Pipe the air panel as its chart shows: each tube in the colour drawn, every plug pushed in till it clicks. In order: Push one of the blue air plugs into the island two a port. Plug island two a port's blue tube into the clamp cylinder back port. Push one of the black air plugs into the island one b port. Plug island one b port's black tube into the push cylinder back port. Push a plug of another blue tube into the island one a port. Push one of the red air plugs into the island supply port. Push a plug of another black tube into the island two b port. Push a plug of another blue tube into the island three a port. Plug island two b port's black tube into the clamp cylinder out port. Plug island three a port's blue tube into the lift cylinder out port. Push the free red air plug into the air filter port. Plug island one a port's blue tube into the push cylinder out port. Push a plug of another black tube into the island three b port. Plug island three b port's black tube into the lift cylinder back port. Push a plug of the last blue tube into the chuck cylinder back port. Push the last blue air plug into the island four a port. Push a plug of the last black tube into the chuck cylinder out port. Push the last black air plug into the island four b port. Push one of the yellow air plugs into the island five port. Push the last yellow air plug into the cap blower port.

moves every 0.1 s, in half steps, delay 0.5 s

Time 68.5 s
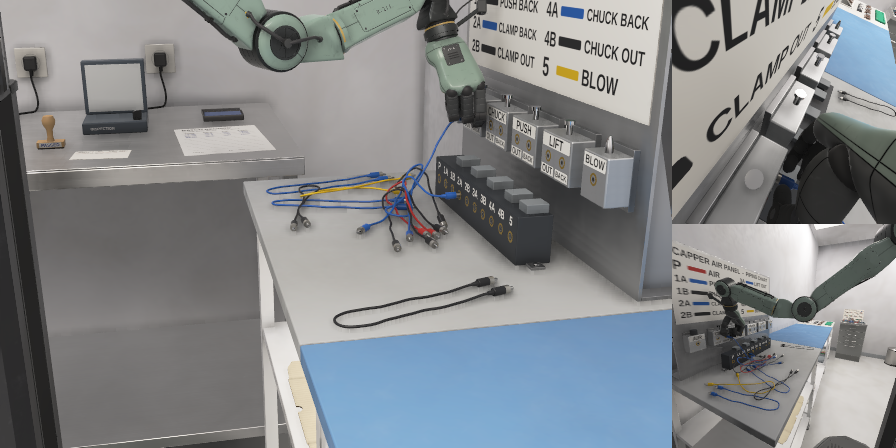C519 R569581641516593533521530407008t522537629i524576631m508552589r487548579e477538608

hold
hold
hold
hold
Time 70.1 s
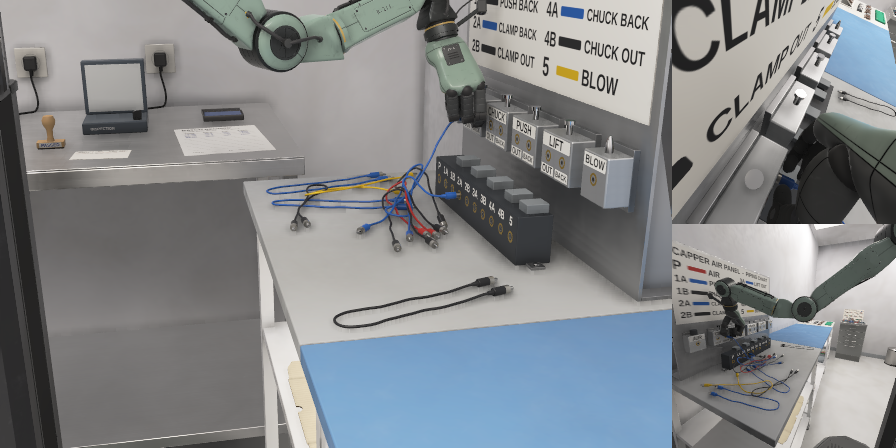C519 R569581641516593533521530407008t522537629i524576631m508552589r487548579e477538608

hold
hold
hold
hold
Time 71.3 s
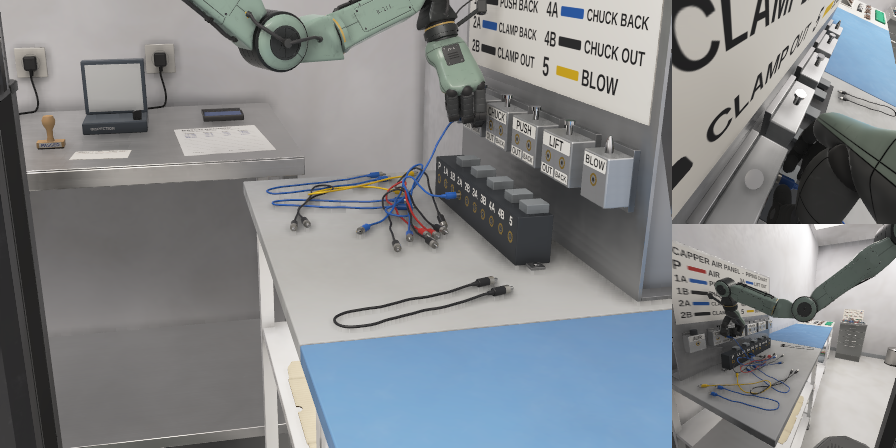C519 R569581641516593533521530407008t522537629i524576631m508552589r487548579e477538608

hold
hold
hold
hold
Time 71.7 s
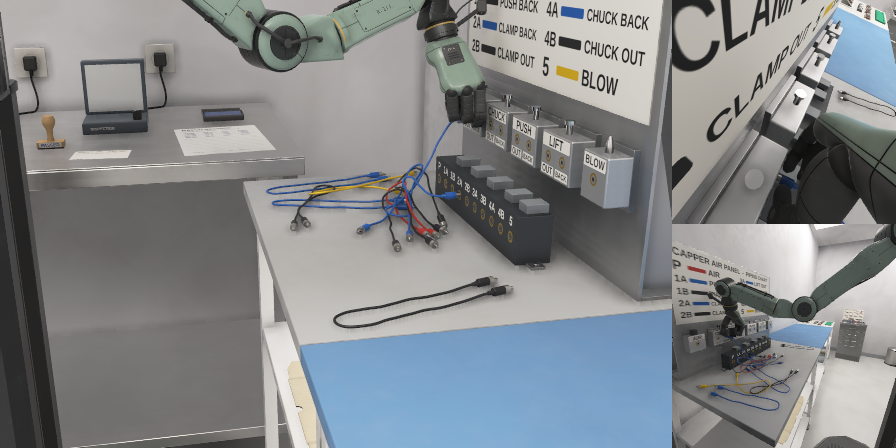C519 R569581641516593533521530407008t522537629i524576631m508552589r487548579e477538608

hold
hold
hold
hold
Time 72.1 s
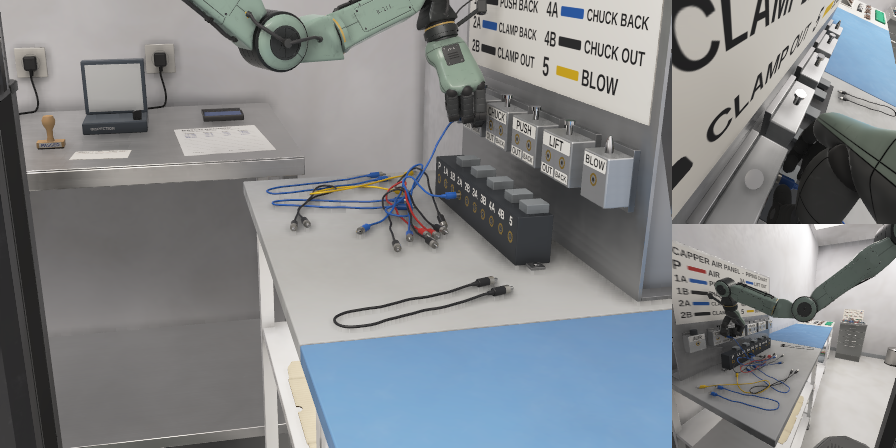C519 R569581641516593533521530407008t522537629i524576631m508552589r487548579e477538608

R489486496
R475472492500498500500t501502499i501497499m500500499r500500499
R455476485500496497500t500501500i500499500m500500501r500500501
R438486481501496494500t500502499i500498499m501500500r500501500
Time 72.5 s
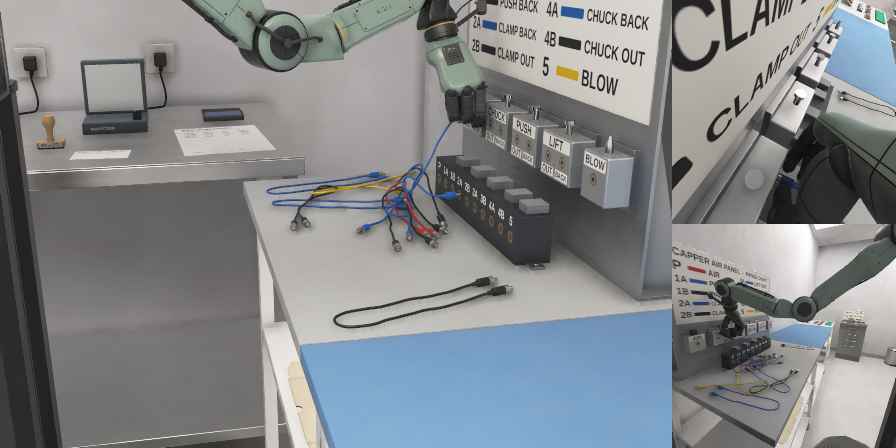C519 R569581641516593533521530407008t522537629i524576631m508552589r487548579e477538608

R427496474502494493500t500500501i499501500m500500501r500500501
R421504469501490492500
R416514465499488493500t500499500
R418526453493480498500
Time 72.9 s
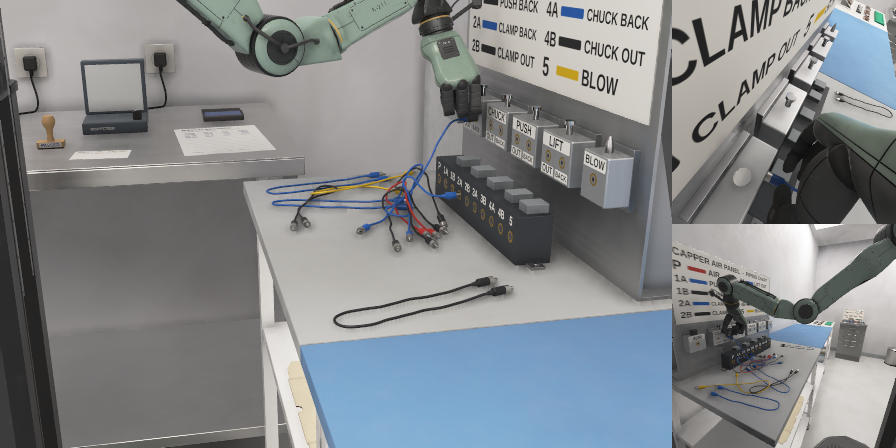C519 R565577640516593534522530407007t522537628i524575630m508552589r487548579e475540607

R423540436483470504500
R434554422473458509500
R445564413469448509500
R453566412470446504500
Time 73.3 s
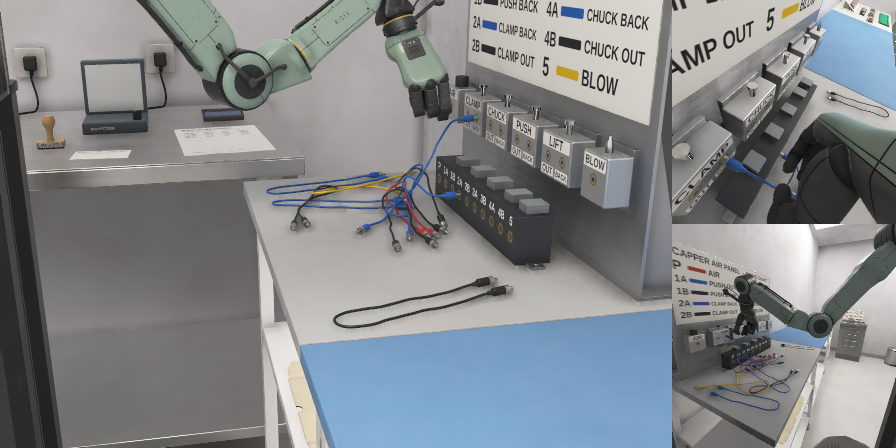C519 R549577634520591535529529409007t522538629i524575630m508552590r487548580e462553601

R452564415473450499500
R449560421479456496500
R447558427485464494500
R455552444491476495500
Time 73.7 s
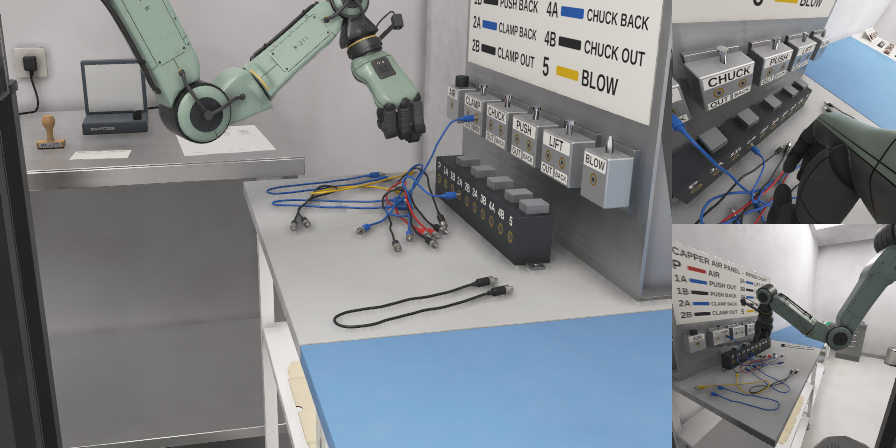C519 R533586618509596526552518416007t522537628i524575630m508552590r487548580e444565590

R468544464496488495500
R482530481499496498500
hold
R500502500
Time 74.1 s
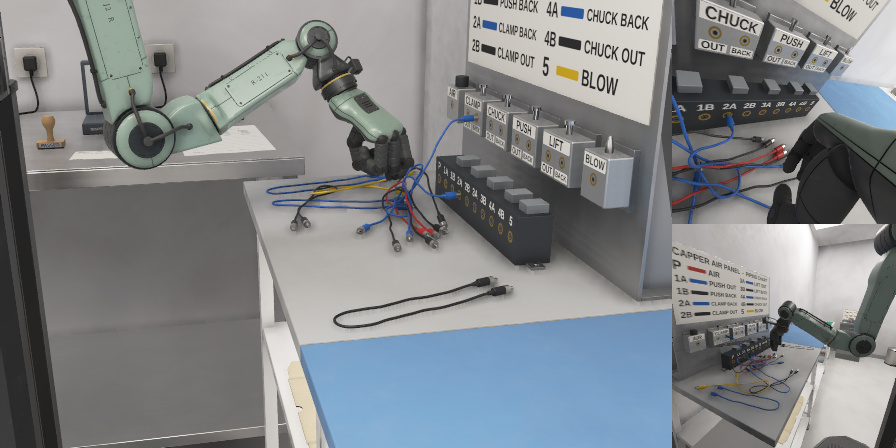C519 R522600599503599510579504439007t522537628i524575630m508552590r487548580e424572576

hold
hold
R509512511
R516524523
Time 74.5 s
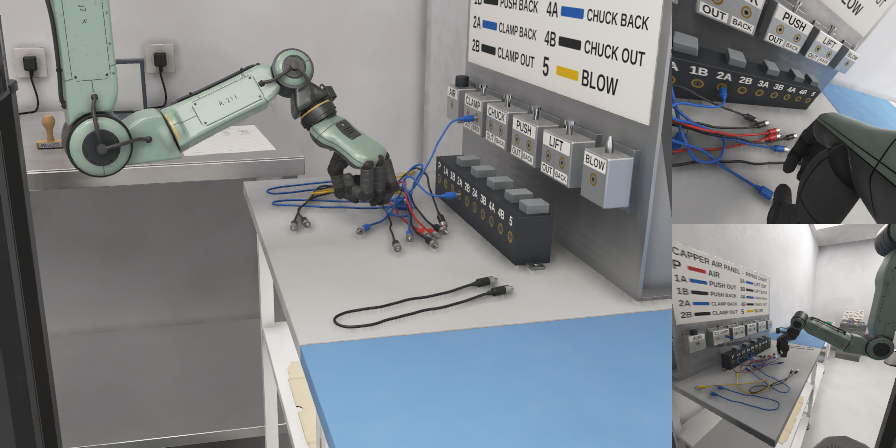C519 R515609592504600507584500446007t522537628i524575630m508552590r487548580e408573568

R522532534
R523536535
R518536529500500497500
R511532520
R505528509
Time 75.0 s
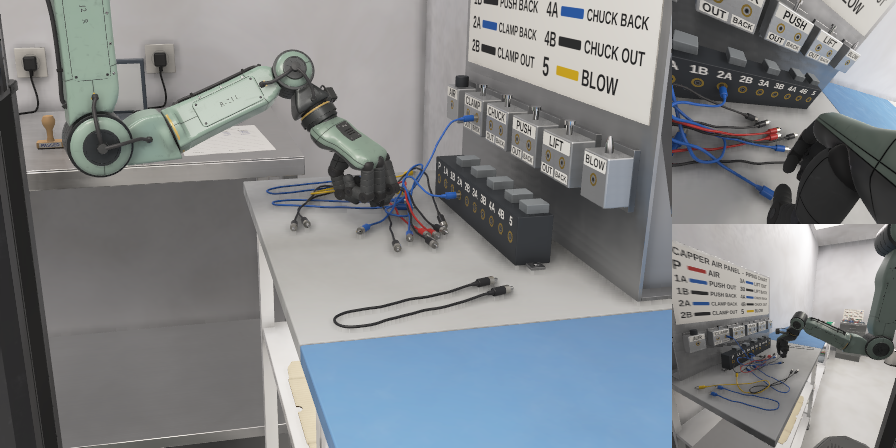C519 R516610593504600507584500446007t522537628i524575630m508552590r487548580e409573568

R501520502
R500512500
hold
R499502498
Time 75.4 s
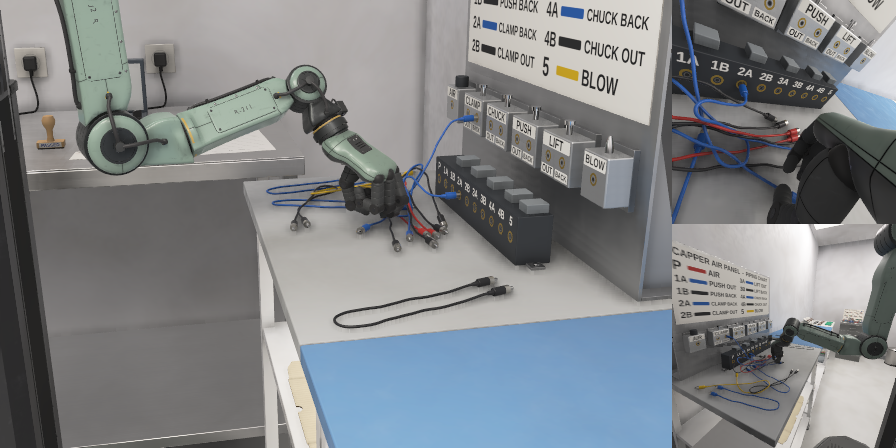C519 R521617600505600507584500446007t522537628i524575630m508552590r487548580e414573571

hold
Ri500500501
hold
Rt500501501i500499501
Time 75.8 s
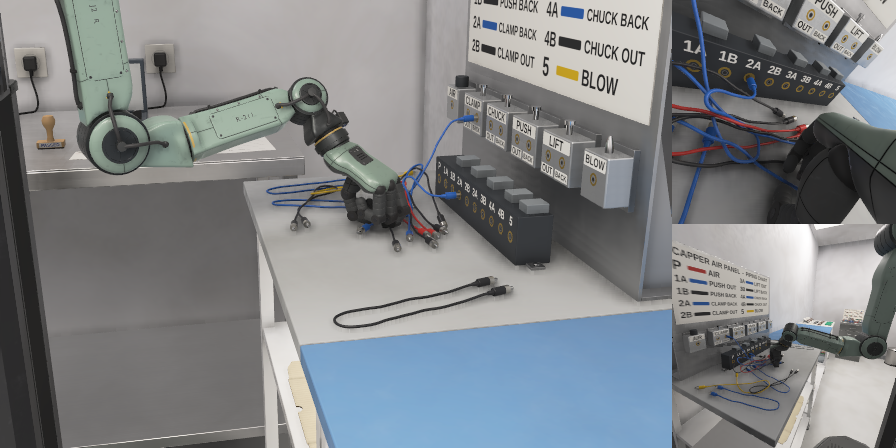C519 R522622601506600507584499446007t522537628i524575630m508552590r487548580e414573571

R500504500t500504500i500496500
Rt500504500i500495500
Rt500504500
Ri500495500
Rt500502500i500495500
Rt500503500
Rt500503500i500495500
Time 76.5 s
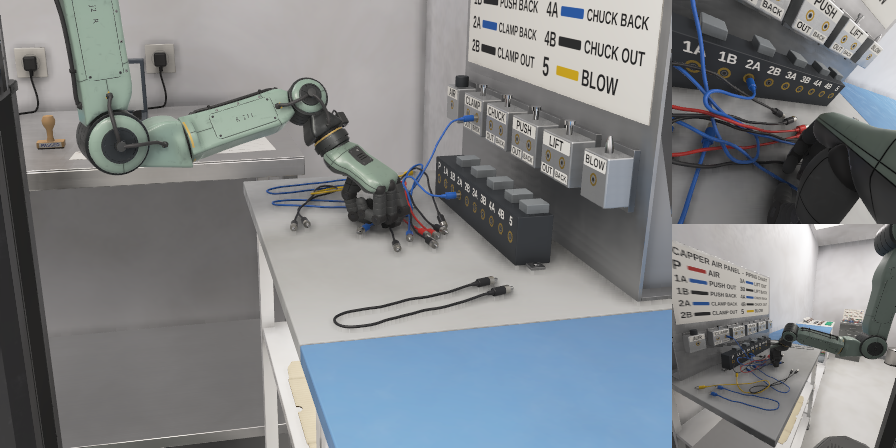C519 R522622601506600507584499446004t522539628i524574631m508552590r487548580e414573571

R497502500t500504500i500495500
R497504500t500504500
Rt500504500i501495500
Rt500504500i500499500
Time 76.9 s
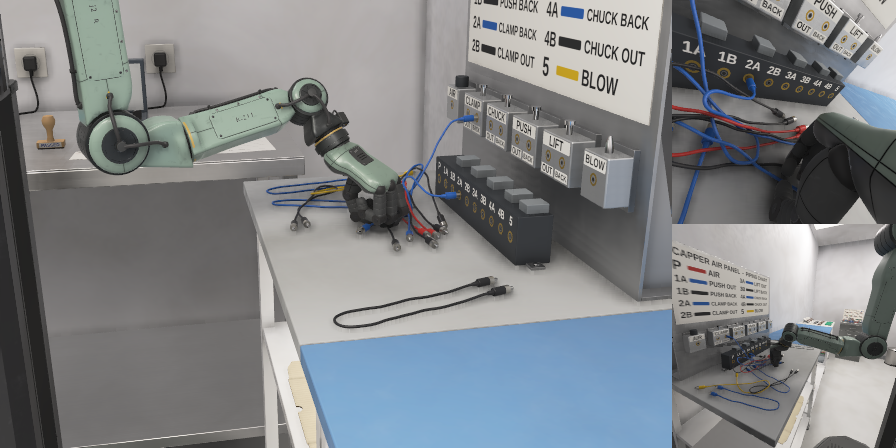C519 R522622601506600507584499445000t522542629i524569631m508552590r487548580e414573571

Rt500505500
R498504501t500502499i500497499
Rt501504497i501494497m500500497r500500497
Rt501507495i502490495m500499496r500500496
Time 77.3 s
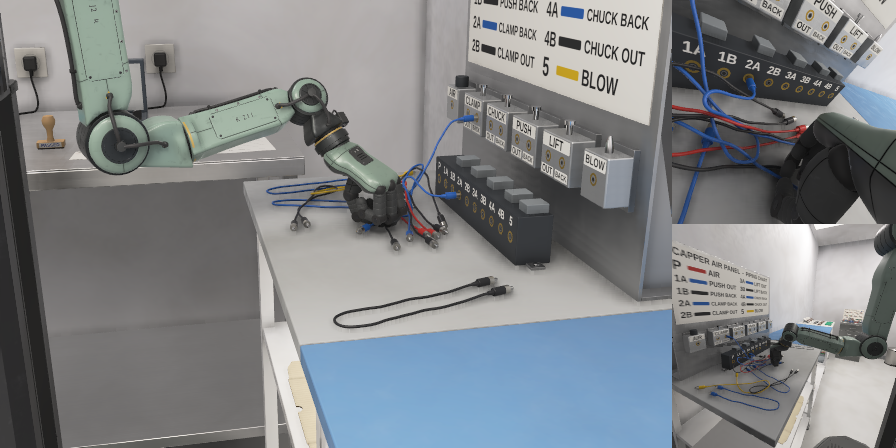C519 R522622601506600507584499446000t522546629i525565631m508552590r487548580e414573571

Rt501509495i502490495
Ri502491495m500500496r500500496
Rm500500496
Rm500500496r500500497
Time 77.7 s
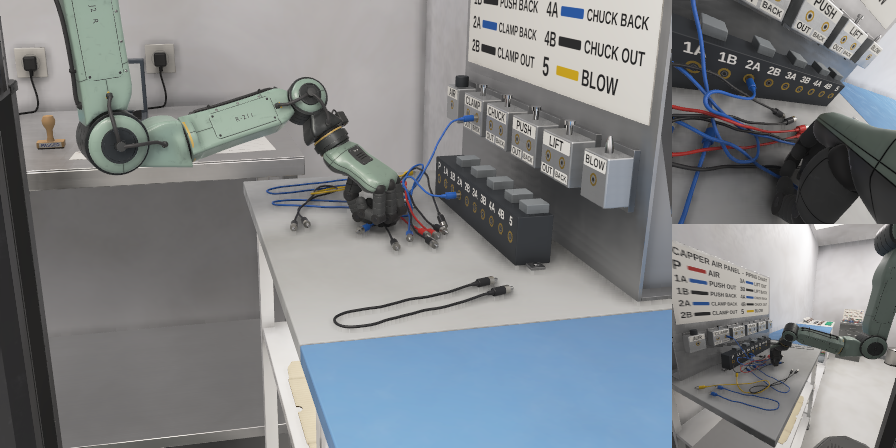C519 R522622601506600507584499446000t522548629i525565632m508552590r487548580e414573571

Rm500500496r500501497
Rm500500496r500501497
Rm500500496r500501497
R500500500500498500500t501508496r500501497
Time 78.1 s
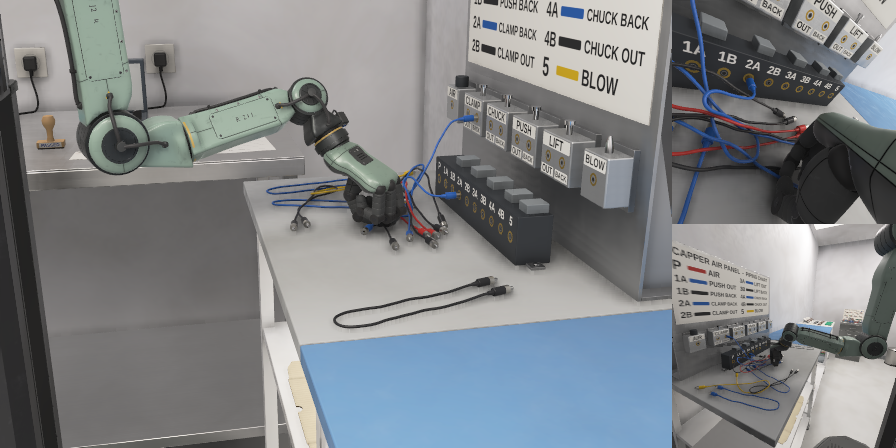C519 R522622601506600507584499445000t522548629i526563631m508552585r487548575e414573571

R502500499500484503500t501507496i501492496m500501498r500501497
R502498499500468503500t501506497i501493497m500501498r500501498
R500496500501456502500t501506497m500502498r500502499
R499494498500448500500i500494496
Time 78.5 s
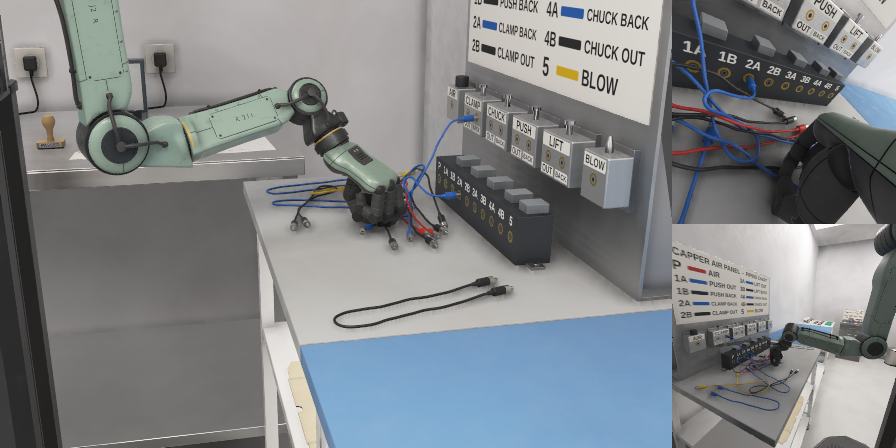C519 R521622601506600507584499446000t522548629i526564631m508552580r487549571e414573571

R499494498500446500500t501506497i500494496
R496496498500448500500
R490496498502448499500i501494497
R485498497503446500500t501505498
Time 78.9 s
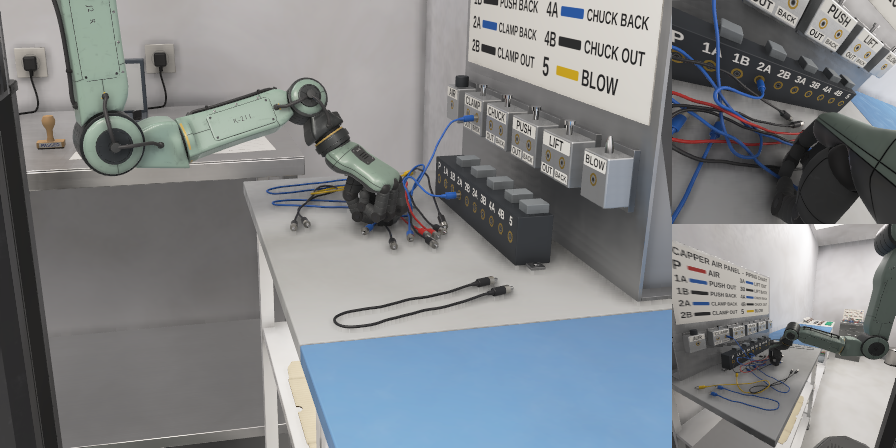C519 R522621601503600508592500460000t522547629i526564631m508553577r487551568e413573570

R482498497501446502500
R481498495500448500500
R479498496500448500500
R476500496500444500500
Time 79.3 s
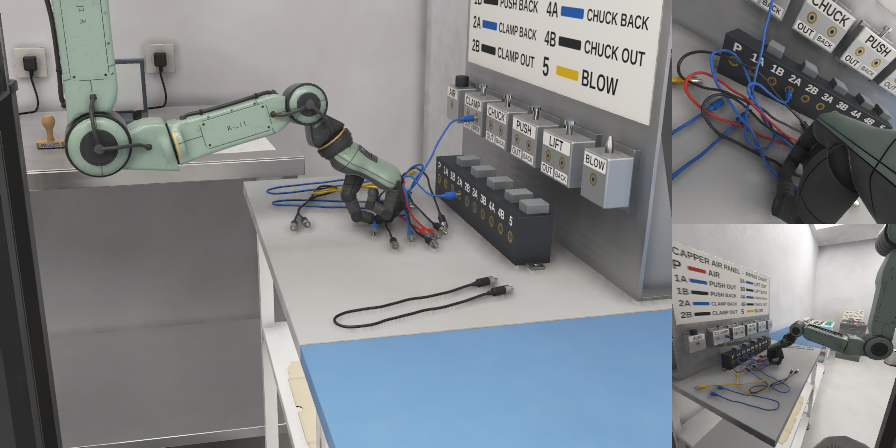C519 R521620601499600508600501500000t522547629i525564631m508554576r487552568e409573568

R469500494500444500500
R461500493501444502500
R450500486501444502500
R444500478498446501500
